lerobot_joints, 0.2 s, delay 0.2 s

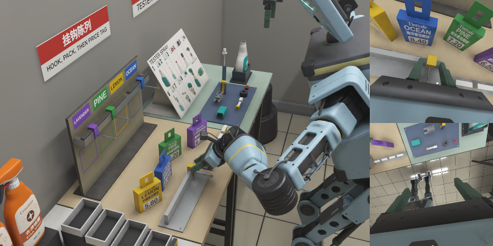R joints 3 134 56 111 -42 96 -127, 357 -243 445, 0 0 -100, 0 -100 0, 110. L joints 71 64 -74 129 19 -67 75, 494 278 68, 71 -1 -71, -1 -100 0, 40. Torso joints 436. Base. Camera 127 1355 997, 29 -78 -55, -94 -34 -2
{"right_j1.pos": 2.7, "right_j2.pos": 134.2, "right_j3.pos": 56.1, "right_j4.pos": 110.6, "right_j5.pos": -42.1, "right_j6.pos": 96.2, "right_j7.pos": -127.0, "right_grip.pos": 100, "left_j1.pos": 71.5, "left_j2.pos": 64.2, "left_j3.pos": -74.0, "left_j4.pos": 128.7, "left_j5.pos": 19.3, "left_j6.pos": -66.7, "left_j7.pos": 74.8, "left_grip.pos": 36, "t1.pos": 435.8, "forward.pos": 0.0, "left.pos": 0.0, "turn_left.pos": 0.0}

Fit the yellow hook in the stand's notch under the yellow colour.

{"right_j1.pos": 2.7, "right_j2.pos": 134.2, "right_j3.pos": 56.1, "right_j4.pos": 110.6, "right_j5.pos": -42.1, "right_j6.pos": 96.2, "right_j7.pos": -127.0, "right_grip.pos": 100, "left_j1.pos": 71.5, "left_j2.pos": 64.2, "left_j3.pos": -74.0, "left_j4.pos": 128.7, "left_j5.pos": 19.3, "left_j6.pos": -66.7, "left_j7.pos": 74.8, "left_grip.pos": 0, "t1.pos": 435.8, "forward.pos": 0.0, "left.pos": 0.1, "turn_left.pos": 0.0}
